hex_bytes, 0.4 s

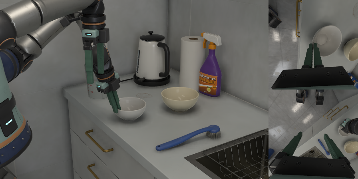R -115 353 1031, 0 100 0, 25 0 97, 80. L -69 563 1255, 23 95 21, 66 -31 68, 4. Camera 1425, 0 36 93, 100 1 0

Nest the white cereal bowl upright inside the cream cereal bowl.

8008008008008008000007EC8826E2800800800FE8
